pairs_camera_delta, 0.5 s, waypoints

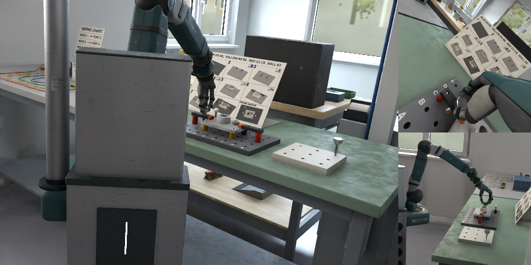R 20 -93 1521, -9 96 28, 41 -22 89, 22, tips 16 27 124, 21 65 126, 4 64 126. Base. Camera 1272, 9 -96 -28

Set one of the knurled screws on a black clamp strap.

position x=+1 y=-13 z=-5 grip=+18 thumb thumb_x=+0 thumb_y=-9 thumb_z=+0 index index_x=+0 index_y=+10 index_z=+0 middle middle_x=+0 middle_y=+10 middle_z=+0 | base forward=+0 left=+0 turn_left=+0.0
